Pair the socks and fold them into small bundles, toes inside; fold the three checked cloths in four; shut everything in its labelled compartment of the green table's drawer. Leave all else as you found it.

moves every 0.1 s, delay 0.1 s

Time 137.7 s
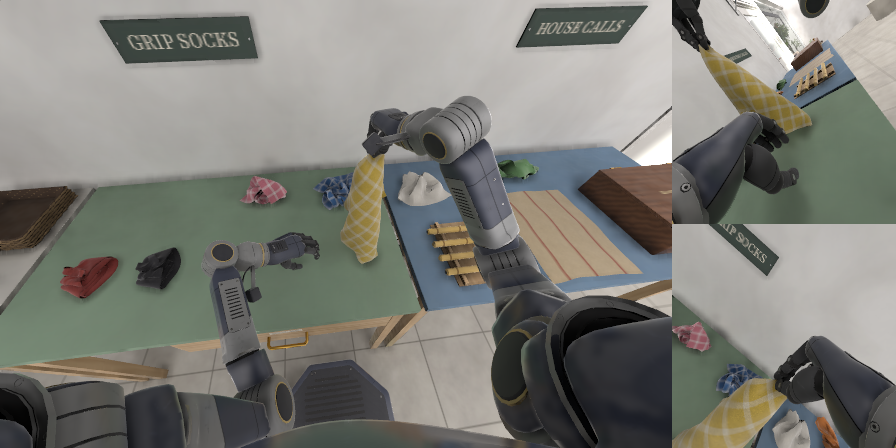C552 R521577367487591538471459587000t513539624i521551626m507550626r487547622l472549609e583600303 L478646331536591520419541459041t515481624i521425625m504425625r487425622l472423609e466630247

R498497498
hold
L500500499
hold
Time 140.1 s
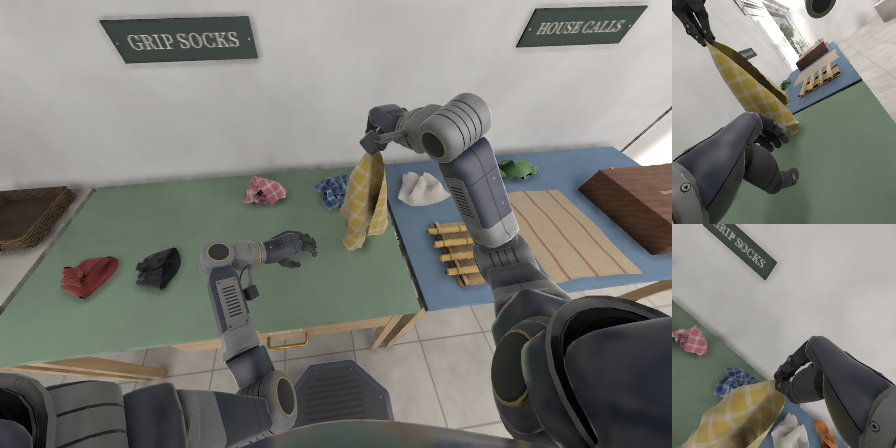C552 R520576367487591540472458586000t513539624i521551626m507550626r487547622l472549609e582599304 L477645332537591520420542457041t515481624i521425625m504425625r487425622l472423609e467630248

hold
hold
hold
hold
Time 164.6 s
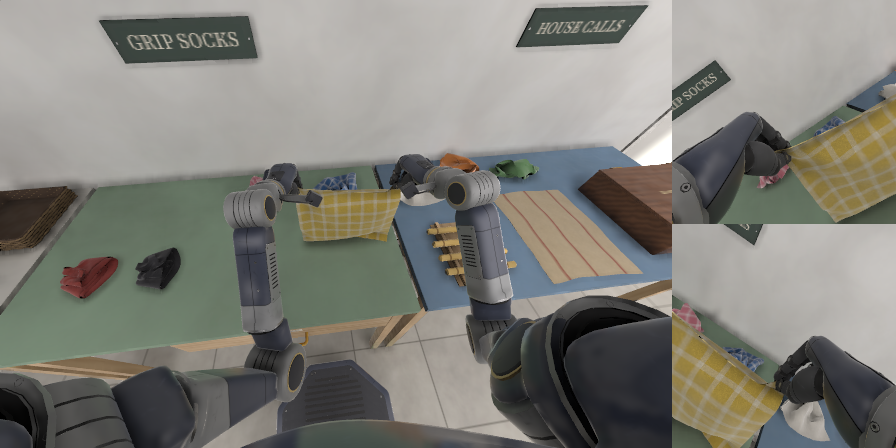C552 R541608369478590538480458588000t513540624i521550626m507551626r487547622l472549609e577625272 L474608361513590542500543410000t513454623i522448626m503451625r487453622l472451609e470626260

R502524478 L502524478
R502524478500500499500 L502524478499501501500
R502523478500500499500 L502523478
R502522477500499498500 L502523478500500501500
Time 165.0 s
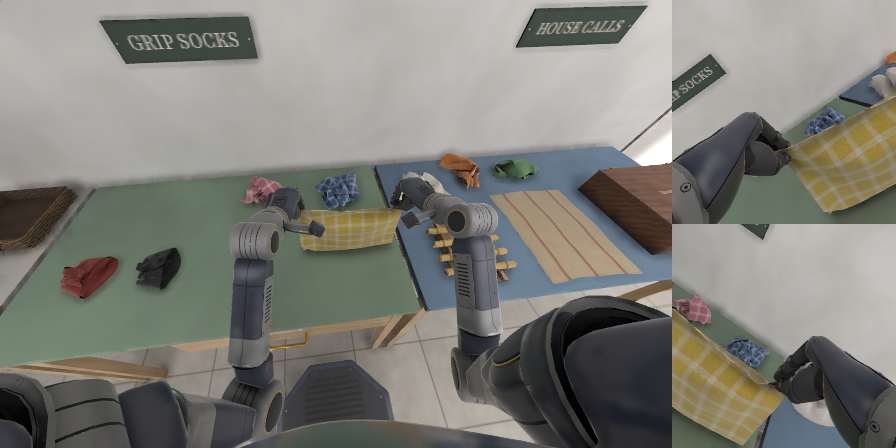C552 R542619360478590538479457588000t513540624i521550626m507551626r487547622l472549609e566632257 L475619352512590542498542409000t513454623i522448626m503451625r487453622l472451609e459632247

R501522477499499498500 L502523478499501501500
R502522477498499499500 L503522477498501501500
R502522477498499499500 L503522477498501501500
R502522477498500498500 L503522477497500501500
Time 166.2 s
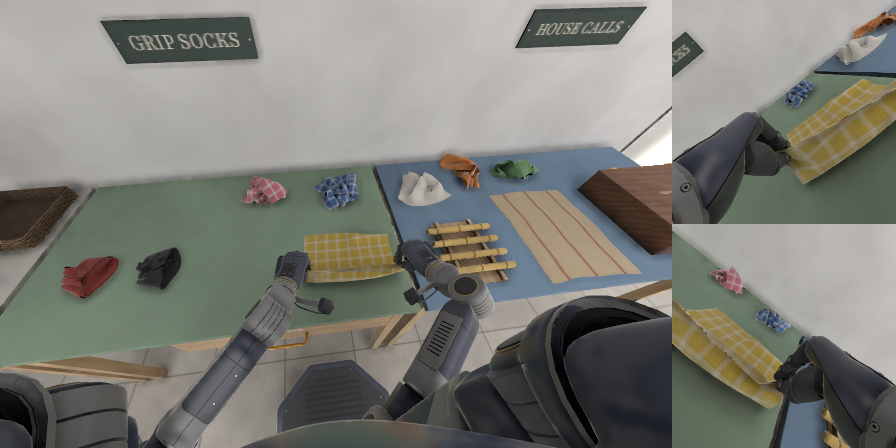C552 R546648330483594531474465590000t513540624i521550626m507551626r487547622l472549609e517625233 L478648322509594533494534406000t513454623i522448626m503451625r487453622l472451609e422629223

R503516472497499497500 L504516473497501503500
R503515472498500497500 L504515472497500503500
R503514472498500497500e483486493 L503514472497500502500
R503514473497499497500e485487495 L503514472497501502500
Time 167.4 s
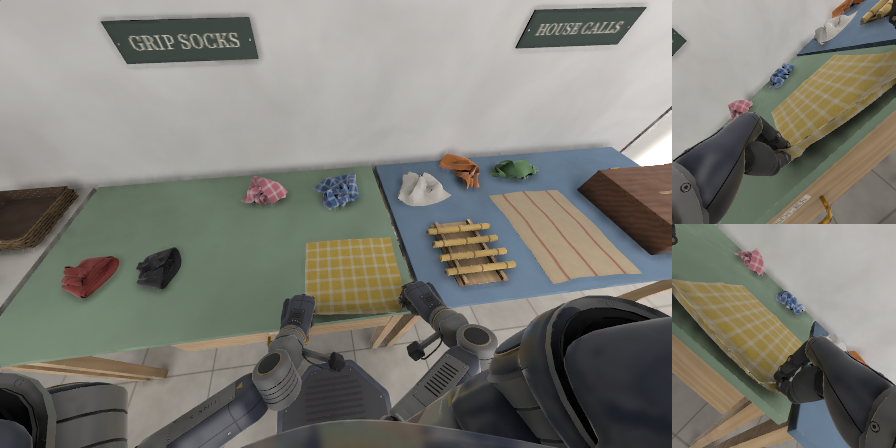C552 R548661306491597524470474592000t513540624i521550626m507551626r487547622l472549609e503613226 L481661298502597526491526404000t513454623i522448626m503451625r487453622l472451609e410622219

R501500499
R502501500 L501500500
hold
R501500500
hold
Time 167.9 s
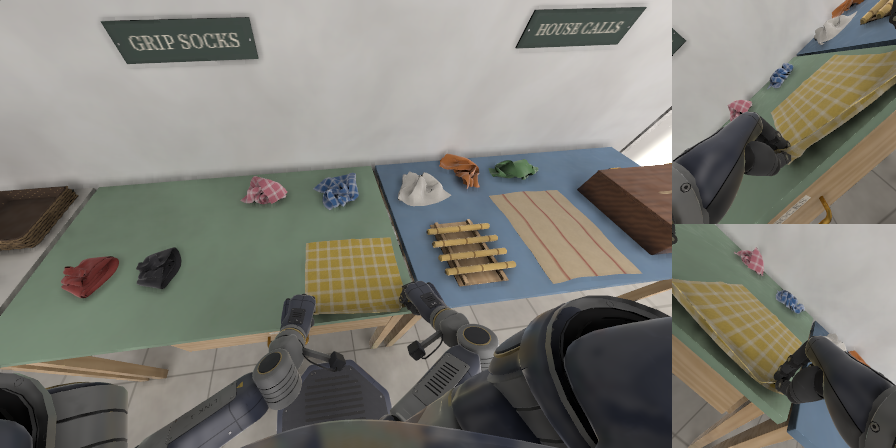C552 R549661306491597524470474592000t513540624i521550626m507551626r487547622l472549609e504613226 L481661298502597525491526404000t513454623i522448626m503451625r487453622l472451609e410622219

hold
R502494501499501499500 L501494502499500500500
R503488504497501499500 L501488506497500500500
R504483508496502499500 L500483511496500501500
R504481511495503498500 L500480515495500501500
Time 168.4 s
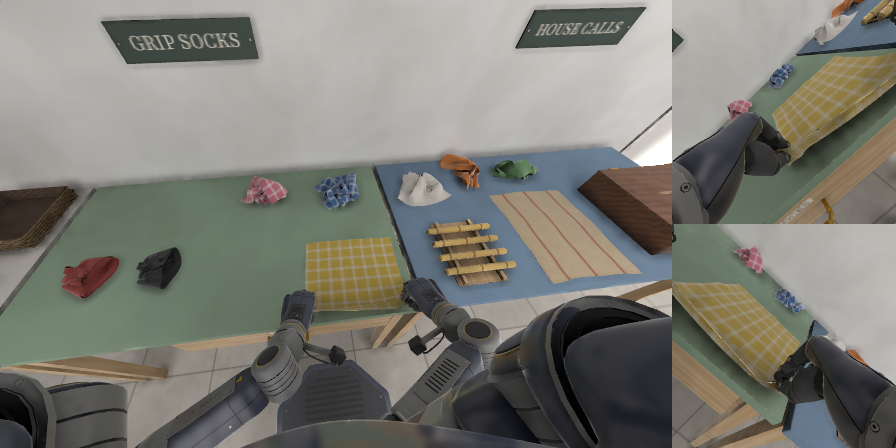C552 R549658307493597522471477593000t513540624i521550626m507551626r487547622l472549609e505614226 L482658300502597523491523403000t513454623i522448626m503451625r487453622l472451609e412623219

R503481513494504498500 L500481517494499501500
R502483515494504498500 L499483518493499501500
R501486518493503498500e522519513 L498486520492499501500
R500488521492503498500e530523517 L498488523492498501500
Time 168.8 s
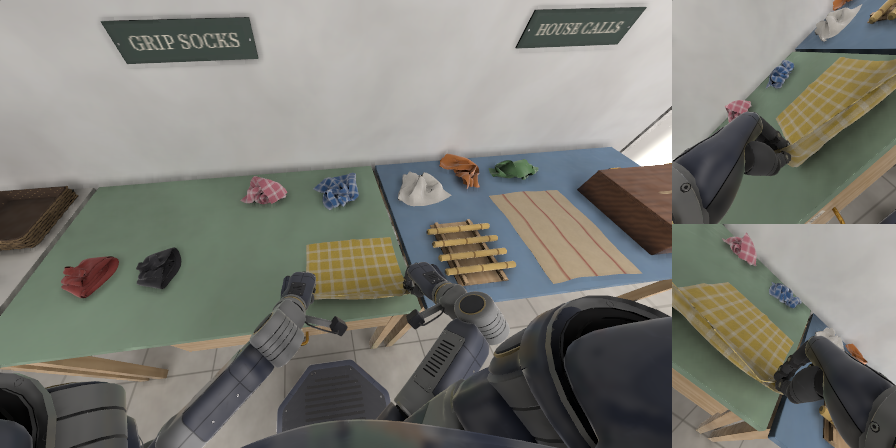C552 R550650313496599513475487596000t513540624i521550626m507551626r487547622l472549609e510619228 L481650308501599513491513401000t513454623i522448626m502451625r487453622l472451609e423629223

R499490525491503498500e541526520 L498490525491497501500
R498491527491503498500 L497491526491497501500
R499493527491503498500 L497493527491497501500
R498496527491502498500 L497495526491497501500
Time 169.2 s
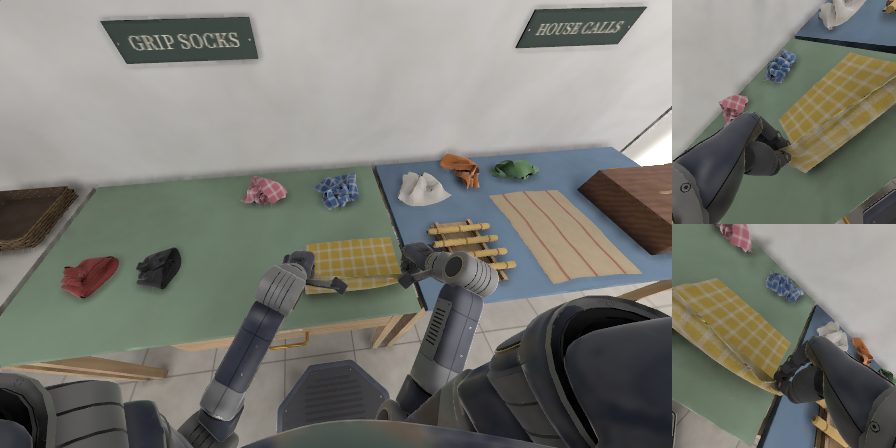C552 R549646324500600499479501598000t513540624i521550626m507551626r487547622l472549609e528629236 L480646319500600499495499400000t513453623i522448626m502451625r487453622l472451609e442634233

R498500526491502498500 L498498525491497500500
R498503525492502499500 L497501525492498500500e533494528
R498505525492502499500 L497504525493498500500
R498508525492502499500 L497507525493498500500
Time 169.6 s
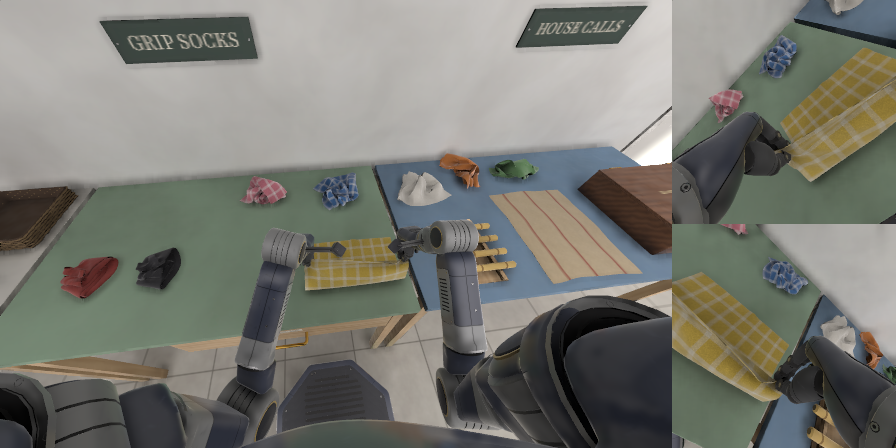C552 R548646335502599486483514598000t513540624i521550626m507551626r487547622l472549609e560633251 L479646329500599486498486401000t513453623i522447626m502451625r487453622l472451609e458632247

R498510525493502499500 L495510525493498501500
R497512524493501499500 L495513524493498501500
R497513523493501499500e517486532 L496514523493498500500
R498514522493502499500 L496514523493498500500
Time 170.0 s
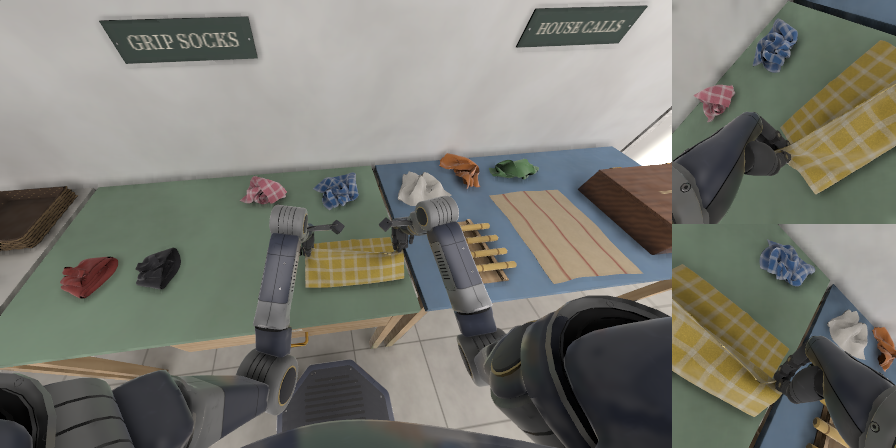C552 R548651346504597474486526596000t513540624i521550626m507551626r487547622l472549609e574628266 L479650340500596474501474404000t514453623i522447626m502451625r487453622l472451609e467628258

R498514521493502499500 L496514522494498500500
R498515521493502500500 L496515520494497501500
R498516520494502500500 L496517519494497501500t505472485
R498517518494502499500 L497518519494498500500
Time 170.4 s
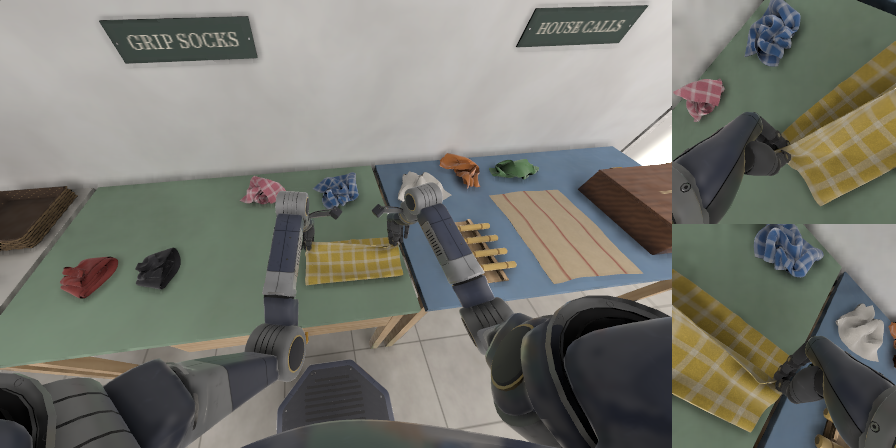C552 R547657355504593464489536593000t513540624i521550626m507551626r487547622l472549609e578622279 L478657349502593463504463407000t514453623i522447626m502451625r487453622l472451609e470623269

R498519517494502499500 L496520517495498500500
R498519515494502500500 L496520516495498500500
R499516511495501500500 L497517513496498500500
R499512508497501500500 L497512509498498501500
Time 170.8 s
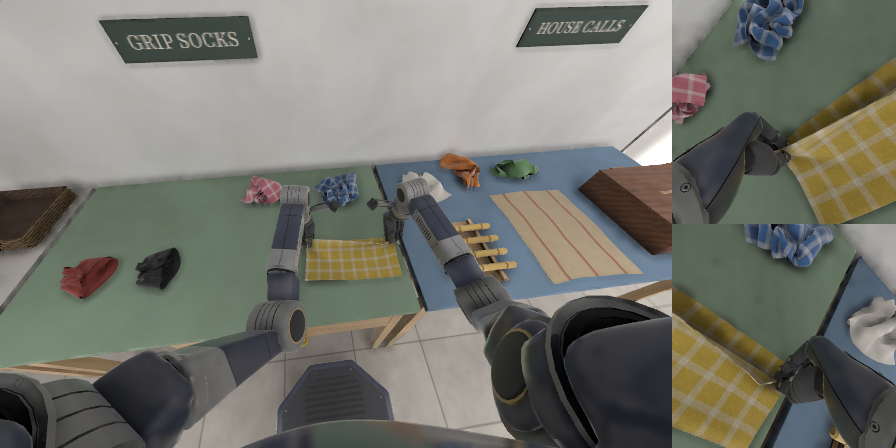C552 R546665362504589455493545589000t513540624i521550626m507551626r487547622l472549609e576617289 L477665356504589454505454411000t514453623i522447627m502451625r487453622l472451609e471617278

R499506504 L498507503499499501500
R500502499499500500500
L498500499
hold
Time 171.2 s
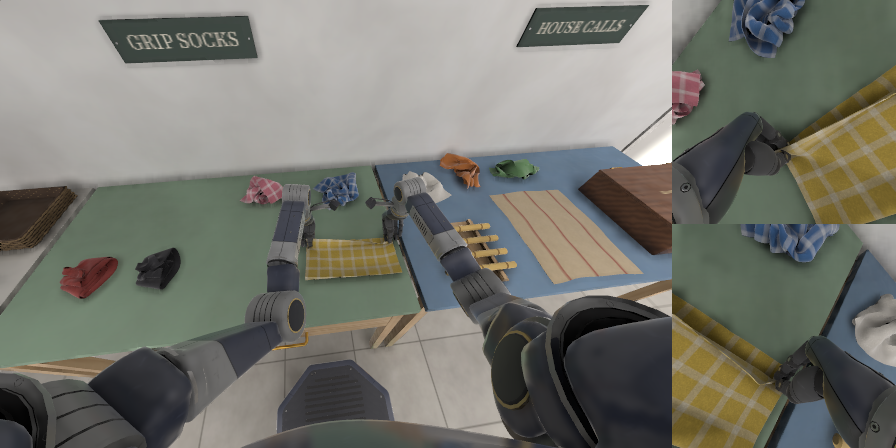C552 R546667364504588453494547588000t513540624i521550626m507551626r487547622l472549609e575615292 L477667358504588452506452412000t514453623i522447627m502451625r487453622l472451609e470614282

Ri498482491m498490494 Lt505473485
R499500498t505523490i499489495m498495496r500504500l499504500 L498501499t504483491i498514494m502503497r500496500l499496500
R498501498t503504497i500505500m498506499r500512500l499512501 L497501498t502503499i499500498m501493499r500488501l499490501
Rt502491500i499508499m500510499r500515500l500514500 L497501497t501517502i499490499m501489500r500485500l500484500
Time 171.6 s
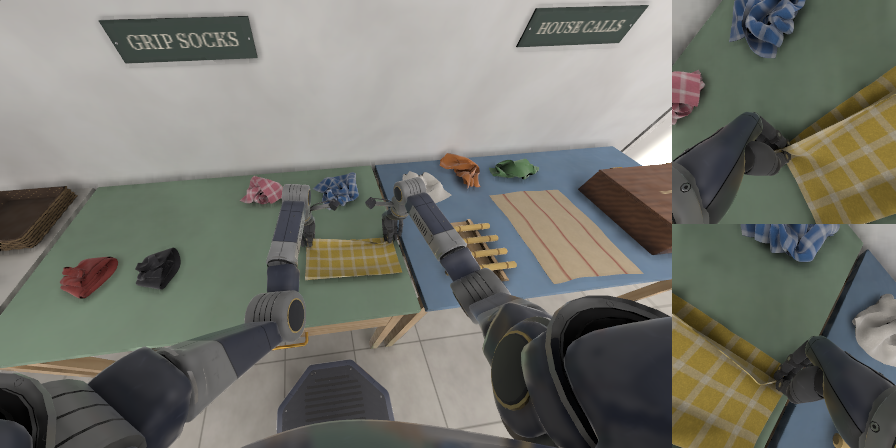C552 R546667364504588453494547588000t513540624i522551626m504552626r487549622l472551609e575615292 L477667358504588453506453412000t514453622i523446627m503449625r487451622l472449609e470614282

R498500497t502488501i499514500m500512500r500510500l501514500 L497501497t501520502m501487500r500490500l500488500
Rt502486501i499513499r500508500l501507499 Lt501520502i498489499m501489501r500492500l501494499
R498500498t501494500i500507500l501504499 L498500497t500507501i499495500m500495501l501496500
R498501498t500499500 Lt500501500i500499500m500499500r500497500l501497500
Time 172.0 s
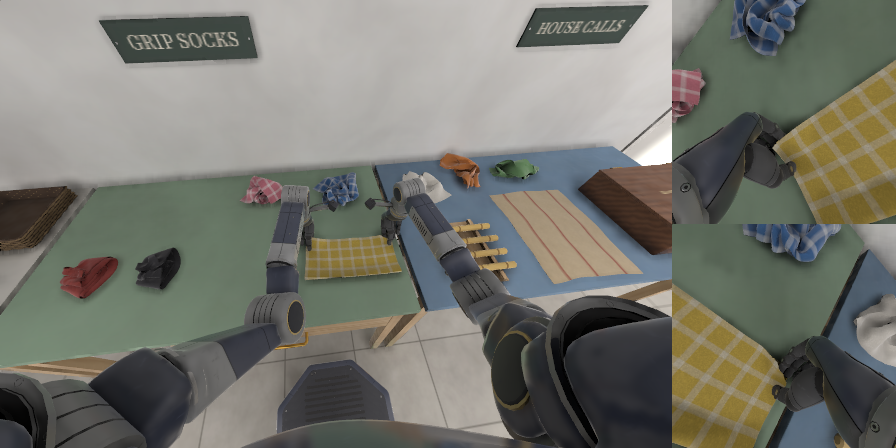C552 R546668364504588453493547588021t515528624i521565625m504564625r487563622l472566609e574616292 L476667358503588453507453412023t515473624i521435625m504435625r487437622l472435609e470615281

Ri500499501l500501500 L499501498t500497500
R498500498 Li500501500
L499500498
hold
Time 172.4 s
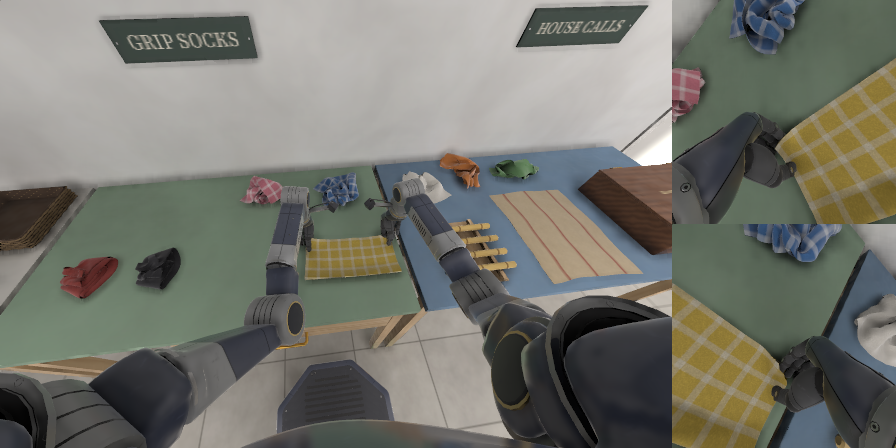C552 R545668363504588453493547588020t515529624i521564625m504564625r487565622l472568609e574616292 L476668357503588453507453412021t515471624i521435625m504435625r487435622l473433609e470615281

Ri501501500
hold
Ri501502500
Ri500502501 L499499499
L498499499
Ri500502501
Rm500502500
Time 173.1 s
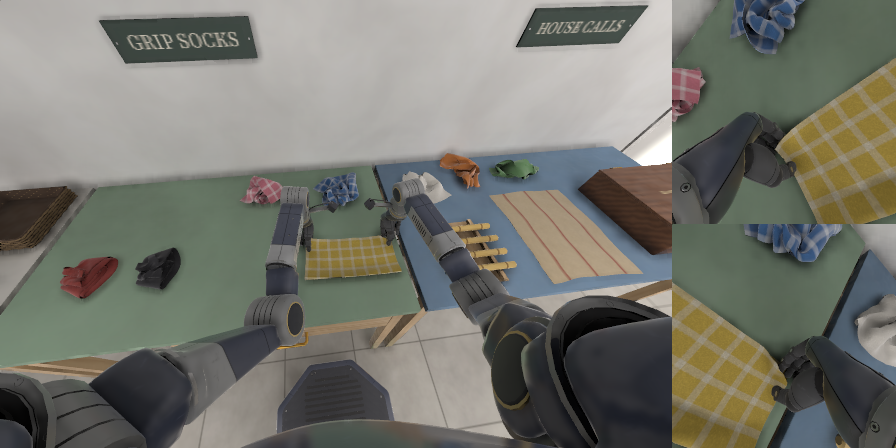C552 R545668363504588453493547588020t515529624i521564625m504564625r487565622l472568609e574616292 L476668357503588453507453412021t515471624i521435625m504435625r487435622l473433609e470615281

Ri500503500
hold
R499500500 L499499501
R499500504i500503501m500501501 L499499503
R499499508 L499499507
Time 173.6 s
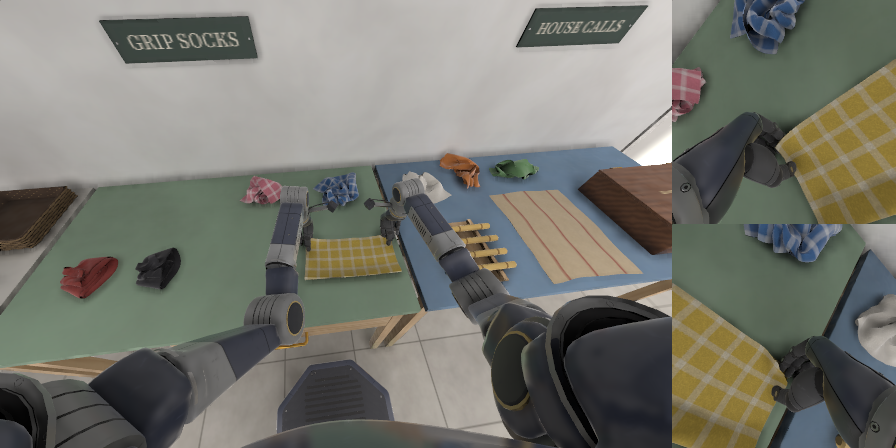C552 R545668364504588453493547588021t515529624i521564625m504565625r487565622l472568609e574616292 L476668358503588453507453412021t515471624i521435625m504435625r487435622l473433609e470615281

R499499510 L498498510
R499498511 L498497511
R499497510i500503501 L498497510
R499496509501499500500 L498496508501500500500
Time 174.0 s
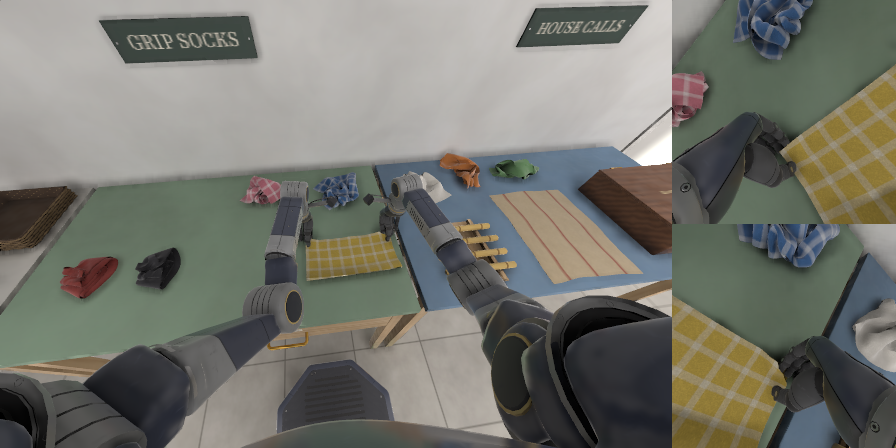C552 R545668368504588453493547588021t515529624i521565626m504565626r487565622l472568609e573613296 L475667362503588453507453412021t515471624i521435625m504435625r487435622l473433609e469612285

R499495506503499501500m500499500 L498496505503502500500
R499493503505498501500i500499499 L497494503505505499500
R499492501507497501500i500498499 L497492501507508499500
R499490501508496501500e507503493 L496490500508509499500
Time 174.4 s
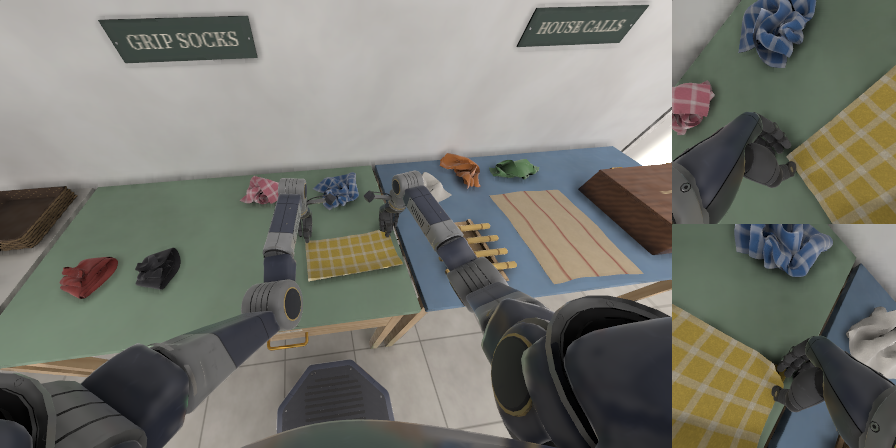C552 R545666371504590457490543590022t515529624i521566626m504565626r487565622l472568609e573612297 L474665365502590457502457410021t515471624i521435625m504435625r487435622l473433609e468611286

R499489501508496501500 L495489500508510499500
R499487501508496501500 L493488500509510499500
R499485500509496502500 L492486499509510499500
R500484499509496502500 L492485498508510499500
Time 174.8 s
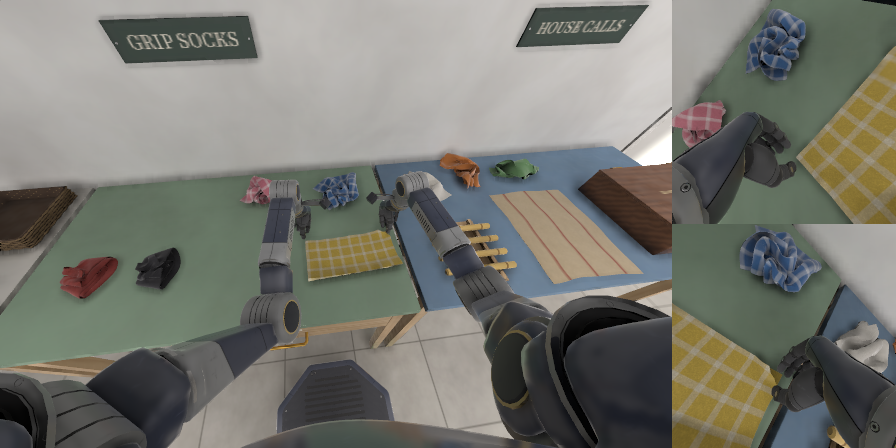C552 R545661373505595469484531594021t515529624i521565625m504565626r487565622l472568609e576614293 L472660366497595470487470406021t515471624i521435625m504435625r487435622l473433609e468615281

R500483499508496501500 L492483498508509499500
R499485498507496501500 L491485498507508499500
R499487498505497501500 L492488498505506500500e500501497
R500492499503498500500 L495492499503504500500
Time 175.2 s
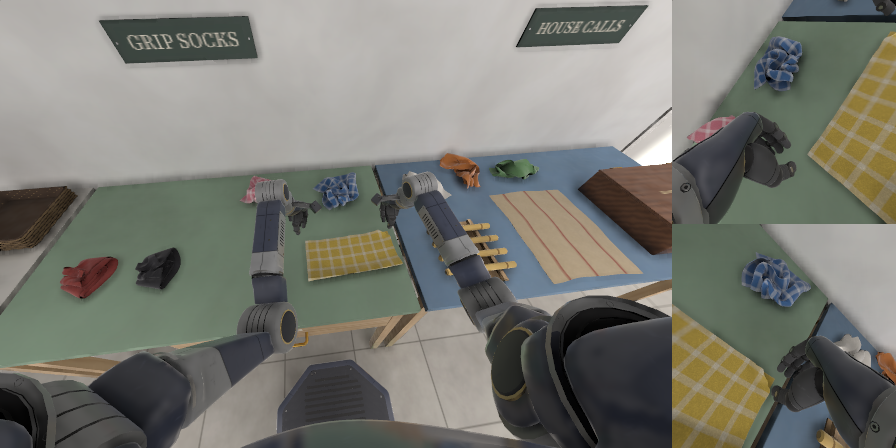C552 R545654373504598481478519596021t515529624i521565625m504565626r487565622l472568609e578617288 L468654366495598481474481405021t515471624i521435625m504435625r487435622l473433609e466619278

R500496499
L499499499
hold
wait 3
R498499499
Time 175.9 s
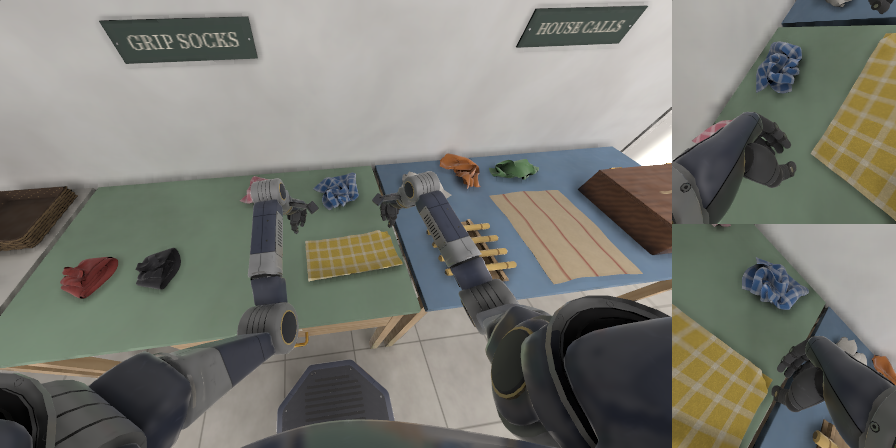C552 R545653373504598483477518596021t515529624i521565625m504565626r487565622l472568609e578617287 L468653366494598483472482406021t515471624i521435625m504435625r487435622l473433609e466619277

hold
hold
hold
R495499496501497501500t500499500i500501500m500502500r500501500l500501500 L496498497501500499500
R489498494502493501500 L491496494502501499500
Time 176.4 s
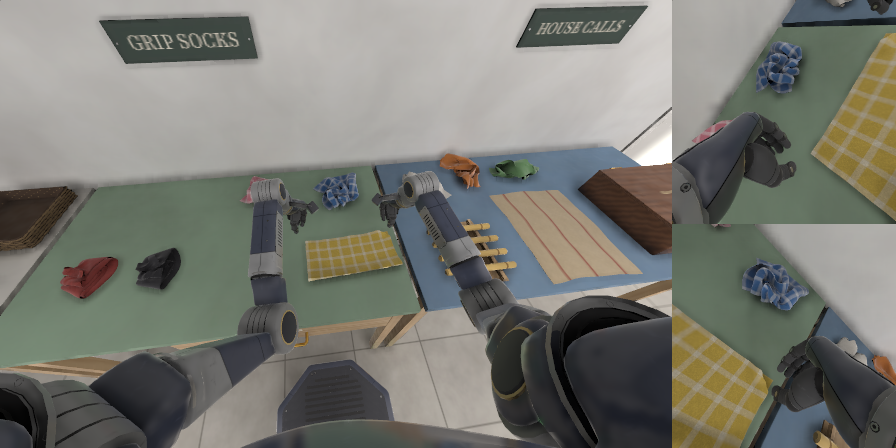C552 R545653373504598483477518596021t515529624i521565625m504565626r487565622l472568609e578617287 L468653366494598483472482406021t515471624i521435625m504435625r487435622l473433609e466619277

R483498492502489501500r500501500 L485495491502501499500
R479497491502486502500t500499500 L482493491503501499500
R477497490502484502500 L481493490503502499500
R477498489503484502500 L480493490503502499500
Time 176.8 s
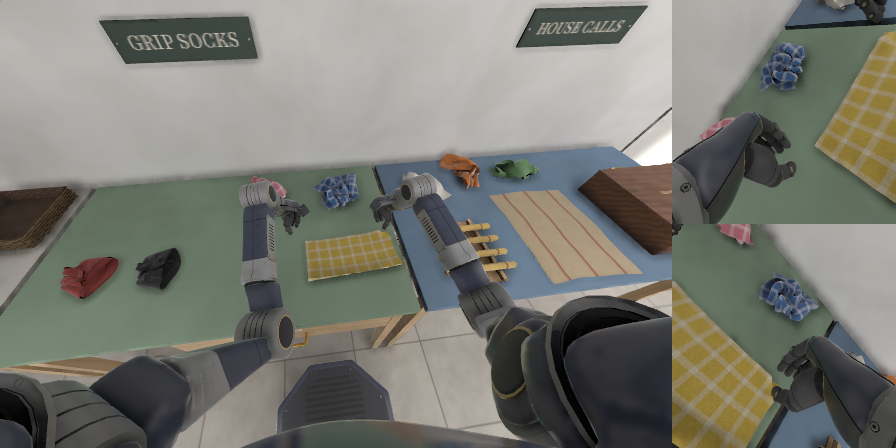C552 R538652371504599486462514591024t515528624i521566625m504567626r487566622l472568609e577619286 L462651364496599487471486405021t515471624i521435625m504435625r487435622l473433609e464621275

R476499489503484503500e501501499 L479492490503502499500
R477498489503484503500 L479492490503502499500
R477498489503484502500 L479493490503501499500
R476499489502484502500 L478494491503501499500
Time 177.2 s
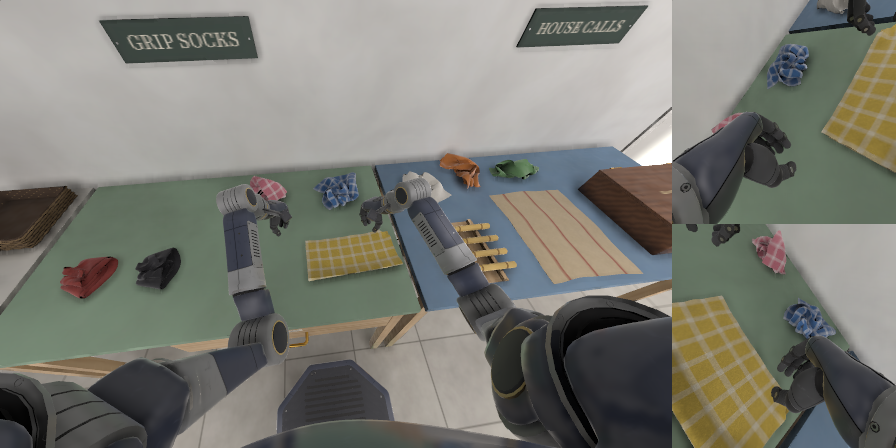C552 R528652366504600492440509580024t515527624i521566625m504567626r487567622l472568609e577619285 L454647360497600492467491406021t515471624i521435625m504435625r487435622l473433609e461624272

R476499489502484502500 L478494491503502499500
R476499489503484502500 L478494491503502499500
R475499488503484503500 L478493491503501499500
R476499488502484503500 L477493491502501499500
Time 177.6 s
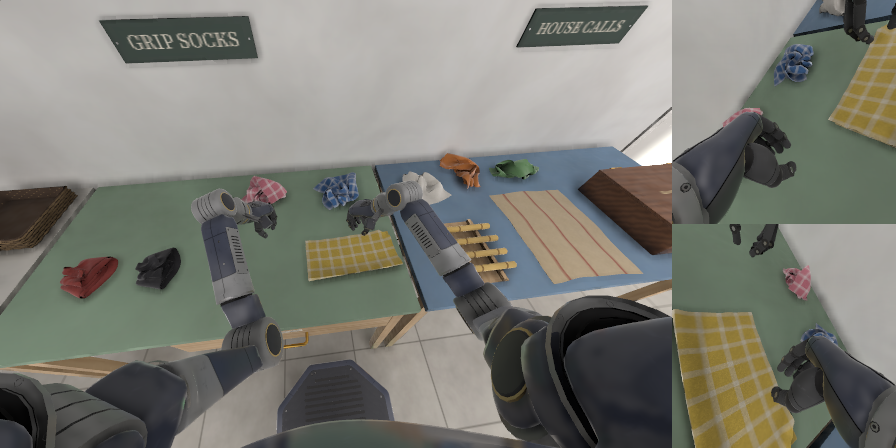C552 R517652362503600496422504563024t515527624i521566625m504567626r487567622l472568609e576619286 L444645357498600497465496406021t515471624i521435625m504435625r487435622l473433609e458625271

R476500489502484502500 L477494491502501499500
R476500489502484501500 L477495492503501499500
R476502489501484501500 L476495492503501499500
R475505489500483501500 L476494491502500499500e496497506
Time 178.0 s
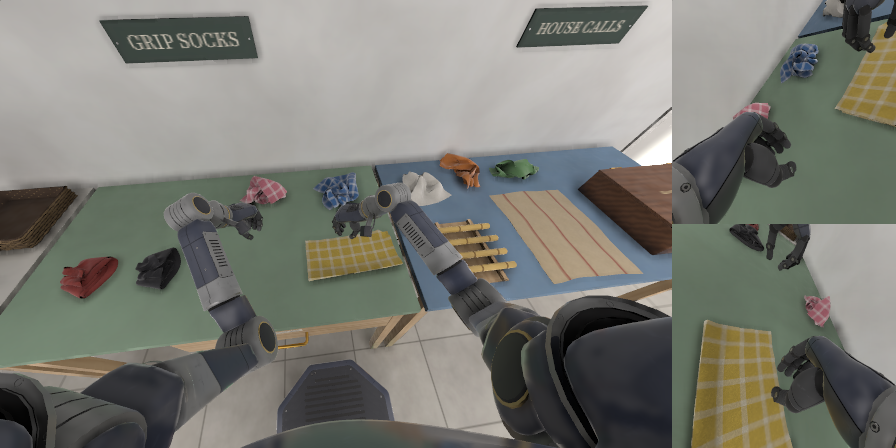C552 R506652358500600500409500542024t515527624i521566625m504567626r487567622l472568609e574619288 L434642354500600501464501407021t515471624i521435625m504435625r487435622l473433609e455626271

R474508488500483501500 L476494492502500499500
R475510488500484501500 L476495493502500499500
R475512489500484501500 L475495492502500499500
R475513489500484501500e488493514 L474495492502500499500
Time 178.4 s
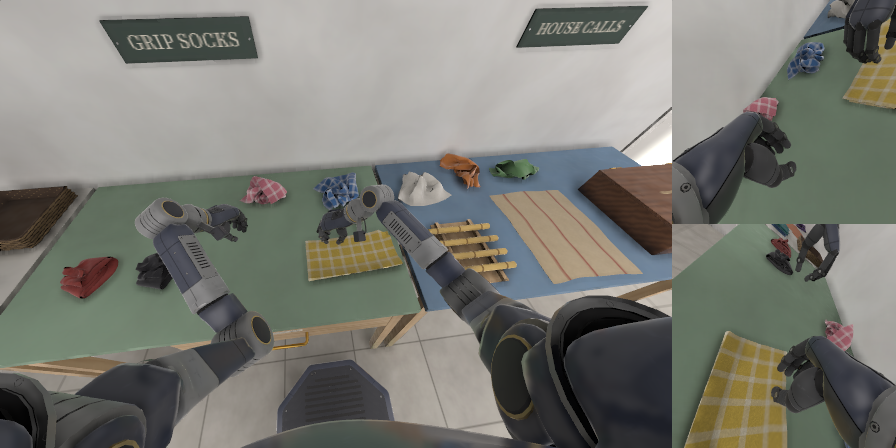C552 R495655353499600500402499517024t515527624i521566625m504567626r487567622l472568609e570617293 L424640351501600504463504407021t515471624i521435625m504435625r487435622l473433609e452625273

R475514488500484501500 L475495493502500499500
R477514489501485500500 L476495493
R481511491501488500500 L480496494501500500500
R486508493500491501500 L486497496502500500500
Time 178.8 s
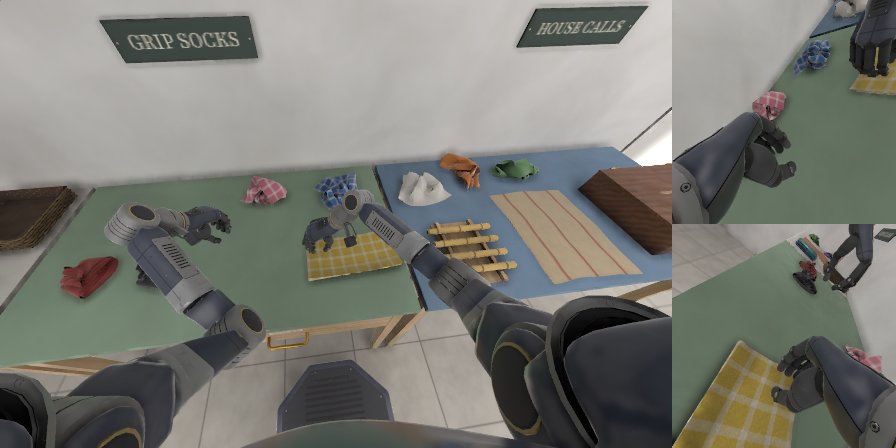C552 R484662349499600500400499493024t515527624i521566625m504567626r487567622l472568609e564614298 L413638348503600507463507407021t515471624i521435625m504435625r487435622l473433609e448623276

R493504496500495501500 L493498497
hold
R501499499
hold
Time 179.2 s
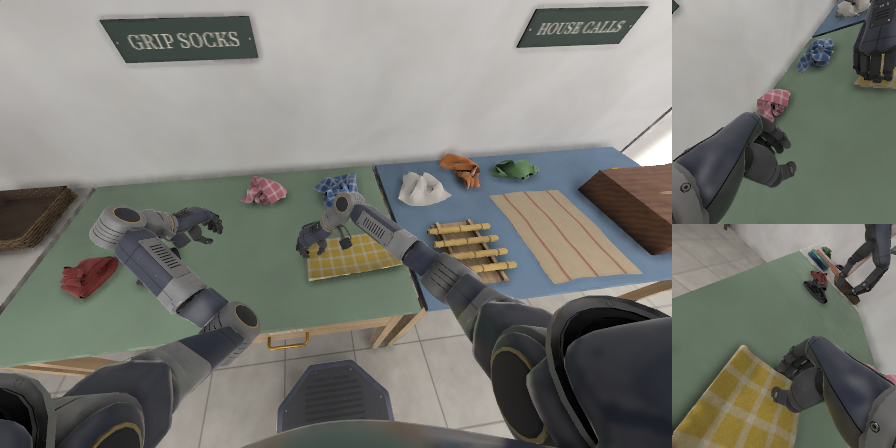C552 R481664347498600500401498484024t515527624i521566625m504567626r487567622l472568609e560614300 L409637347503600508463509407021t515471624i521435625m504435625r487435622l473433609e446623277

L501500499
hold
R501499499 L501500499
R502500499 L502500499
hold
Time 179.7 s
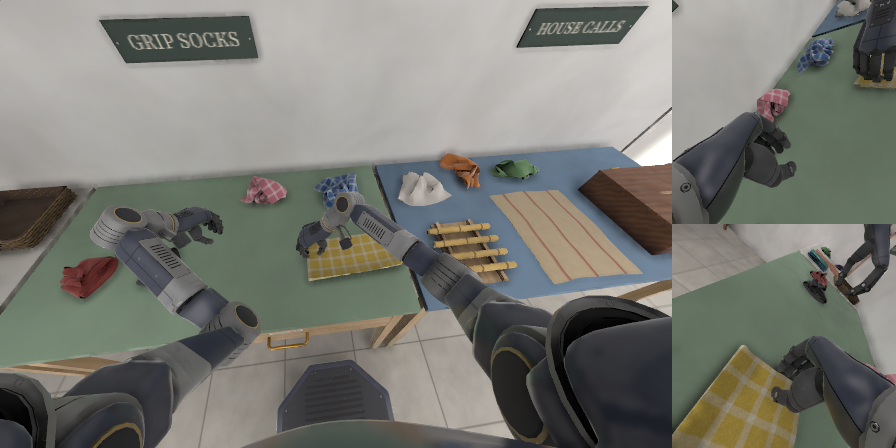C552 R481664347498600500401498484024t515527624i521566625m504567626r487567622l472568609e561614300 L409638347503600508463509407021t515471624i521435625m504435625r487435622l473433609e446623277

hold
hold
R500501499
R500503499
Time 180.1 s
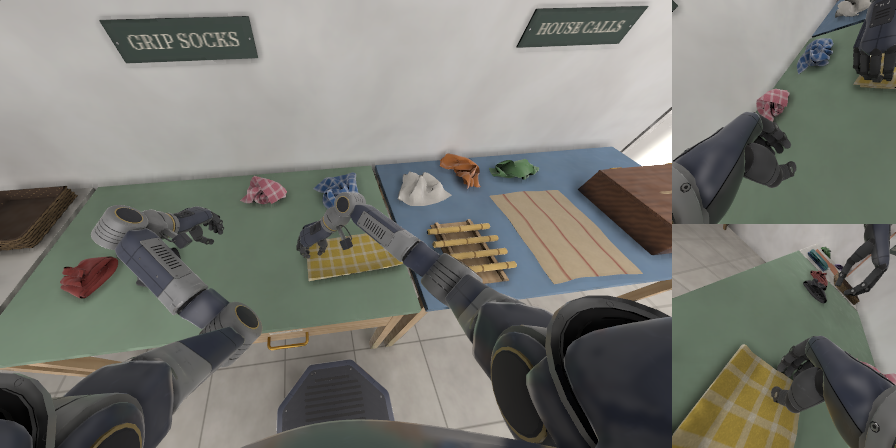C552 R481664347498600500401498484024t515527624i521566625m504567626r487567622l472568609e561614300 L409638347503600508463509407021t515471624i521435625m504435625r487435622l473433609e447623277

R500506499
R500508499
R500508499
R500508499
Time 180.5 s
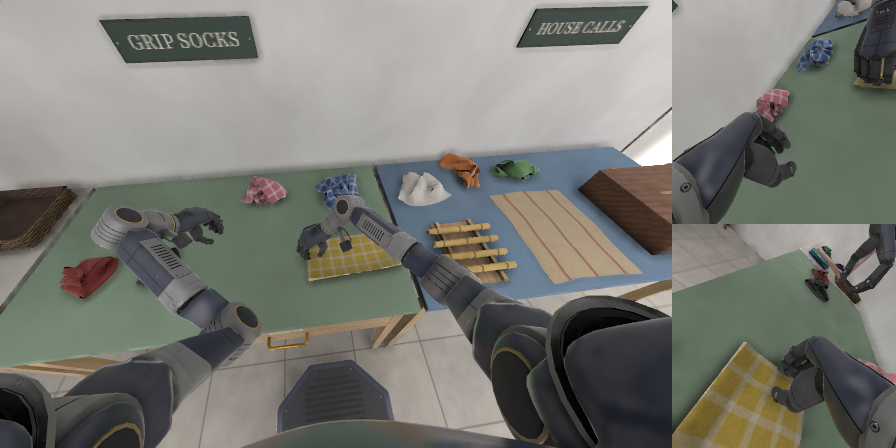C552 R481667347498600500401498484024t515527624i521566625m504567626r487567622l472568609e560614299 L409638347503600508463509407021t515471624i521435625m504435625r487435622l473433609e447623277

R500507499
R500505499
hold
R501503499
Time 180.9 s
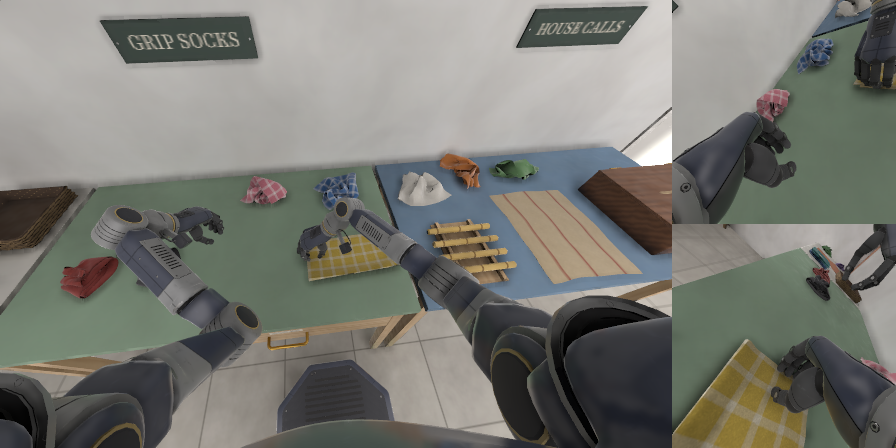C552 R480669348498600500401498484024t515527624i521566625m504566625r487567622l472568609e559615299 L409638347503600508463509407021t515471624i521435625m504435625r487435622l473433609e446623277

L500500500
Ri500501500
Rt500504500i500496500m500496500r500495500l500496500
R502503499t500505500m500495500r500494500l500495500
R503503499i500496500m500495500r500494500l500495500
R504503499t500505500i500495500m500495500r500494500l500495500
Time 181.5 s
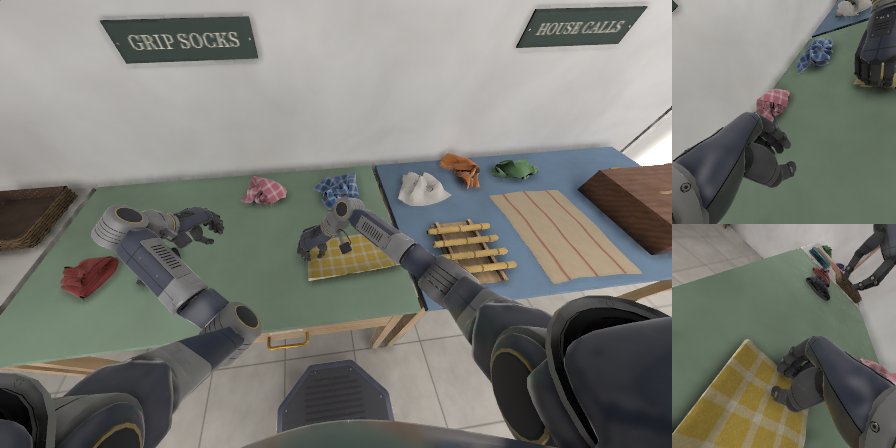C552 R481669348498600500401498484020t515529624i521563625m504563625r487563622l472565609e559615299 L409638348503600508463509407021t515471624i521435625m504435625r487435622l473433609e446623277

R504503499t500505500i500495500m500495500r500494500l500495500
R504503499t500505500i500495500m500494500r500494500l500495500
R504503499t500506500i500493500m500494500r500494500l500495500
R504503499t500506499i500493499m500494499r500494500l500495500
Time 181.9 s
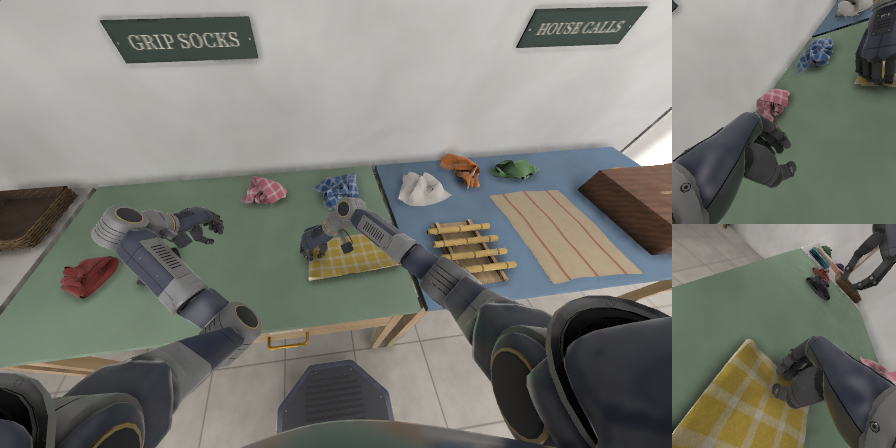C552 R482669348498600500401498484012t515532625i521560626m504558626r487555622l472559609e560615299 L409638348503600508463509407021t515471624i521435625m504435625r487435622l473433609e447623277

R505504499t500507499i500497498m500494499r500494499l500495500
R505504499t500506500i500499499m500494500r500495499l501495500
R505503499m500495500l501495500
R504503499t499506500m500494500
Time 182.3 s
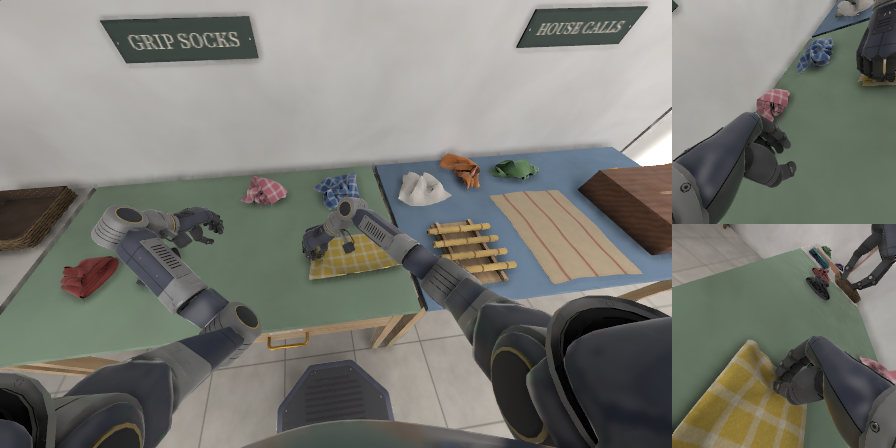C552 R483669348497600500401497484002t516538625i521558625m504552626r487548621l472553609e560615298 L409638348503600508463509407021t515471624i521435625m504435625r487435622l473433609e447623277

Rt499507499
Rt499507499m500499499l500499500
Rt500508497i500495499m500497498
Rt502519492i499489496m501494497
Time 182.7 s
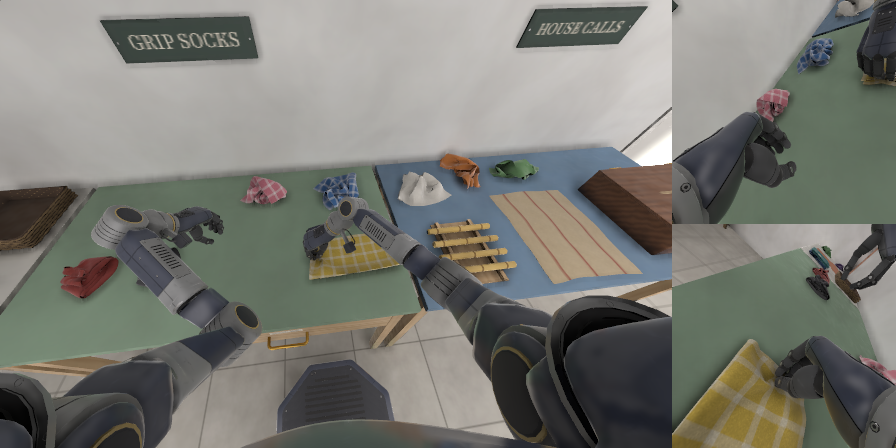C552 R483669348497600500401498484000t515543625i521557626m504548626r487547621l473549609e561615298 L409638348503600508463509407021t515471624i521435625m504435625r487435622l473433609e447623277

Rt503528485i499483493m501490495
R502501499t503528484i499484493m501490495
R502499499
R502495498
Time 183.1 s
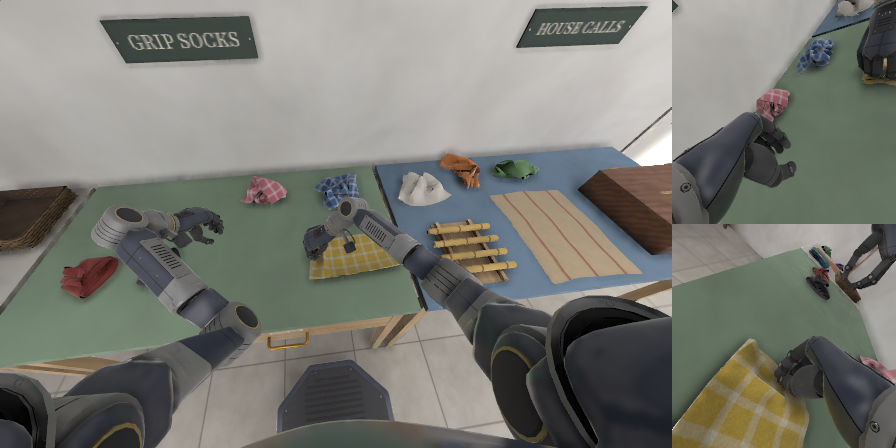C552 R483669348498600500401498484000t515551622i523555625m503544624r487547621l473549609e561615298 L409638347503600508463509407021t515471624i521435625m504435625r487435622l473433609e447623277

R502491498t504517490
R503488499t504513492m501497498
R505487500500500501500
R507486500
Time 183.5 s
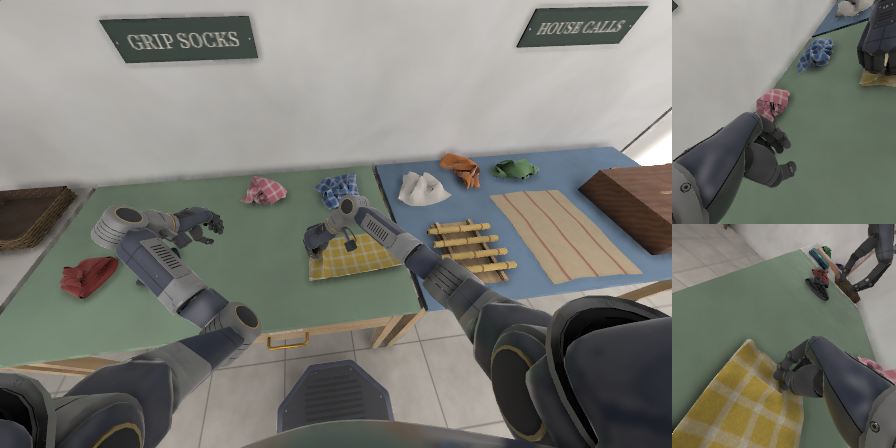C552 R484666348498600500401498484000t514560617i523550624m504542622r487547621l473549609e562615298 L409638347503600508463509407021t515471624i521435625m504435625r487435622l473433609e446623277

R509485501499499501500e508495503
R511484501499499501500t503505498i497494497m500503500r500504500l500504500
R512484501500500502500t502498500i498497499m500505501
R511487501t501492503i499500501m500507502
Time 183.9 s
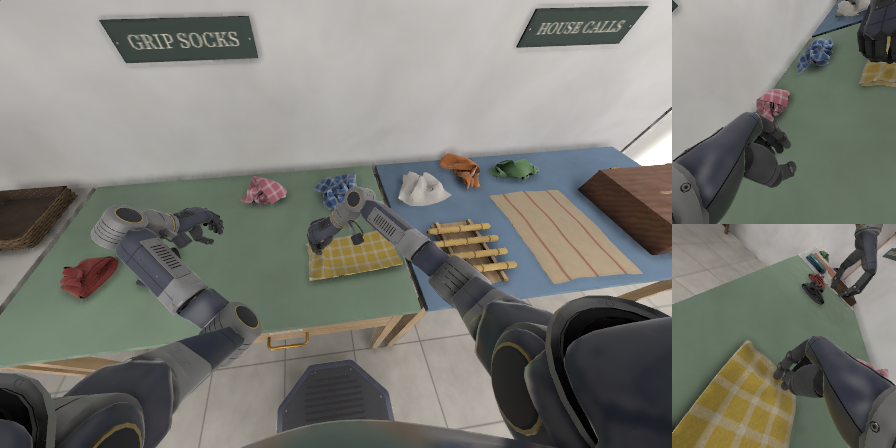C552 R488660348496600499401496484000t514560618i523550624m504542622r487547621l473550609e565614299 L409638347503600508463509407021t515471624i521435625m504435625r487435622l473433609e446623277

R508491500t500487504i500502502m499507503
R504495499t499488504m499508504
R501498499i500501501
Rt498489503i501502501
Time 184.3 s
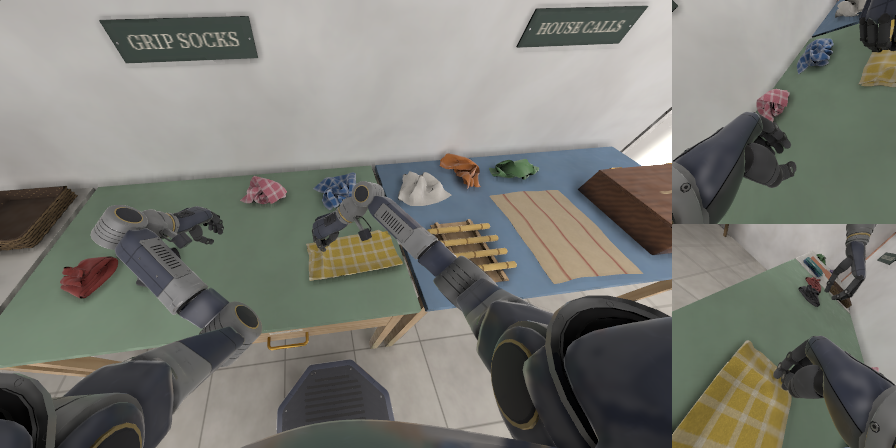C552 R491656349495600499401495484000t514558617i523552626m505541620r487550621l472553609e567614298 L409638347503600508463509407021t515471624i521435625m504435625r487435622l473433609e446623277

Rt498489503
R500500499t497488503i501504501m498511505r500501501l500501500
R499501499t497479504i502510502m498515504r500509501l499508501
R498502498t496467505i502520504m497528506r500520501l499519501
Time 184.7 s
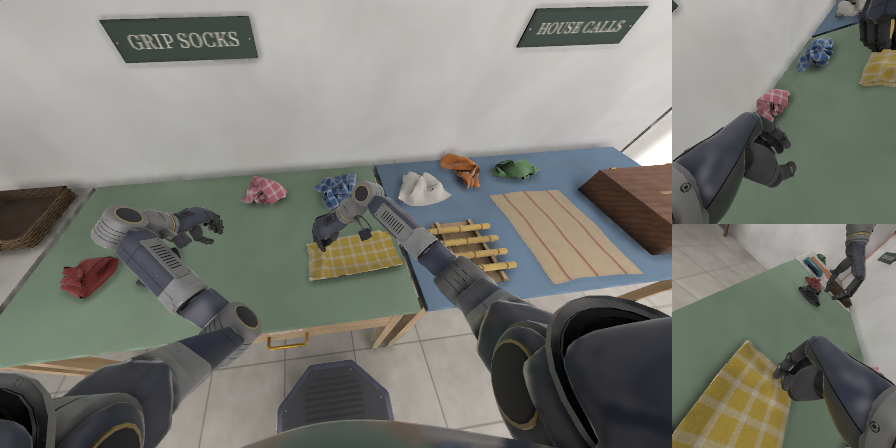C552 R491656349495600499401495484000t515556616i524552626m505540619r487551622l472554609e567614298 L409638347503600508463509407021t515471624i521435625m504435625r487435622l473433609e446623277

R497503498t497465505i502525504m496536507r500523500l500521500
R496505498500500499500t496471502m498527503r500515499l501513500
R496505498t499486500i498508500m500511500r501504499l501509499
R495504497t501493501i498504499m501504500r500503500
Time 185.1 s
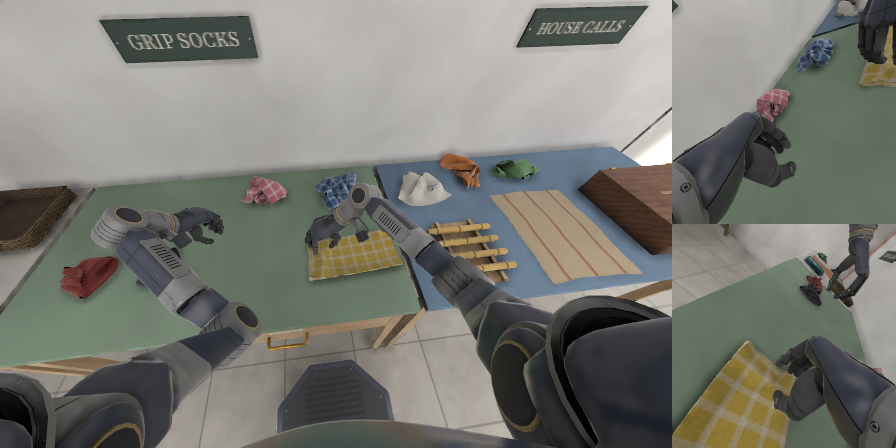C552 R489658348496600499401496484041t512520621i526576630m501575624r487574622l472575610e566614298 L409638347503600508463509407021t515471624i521435625m504435625r487435622l473433609e446623277

R495505497500500499500t501498502i497504499m502501501r500503500
R496505498t502500501i498503498
R496504498t501501501i499502498m501500500
R495504497t501501501i500503498
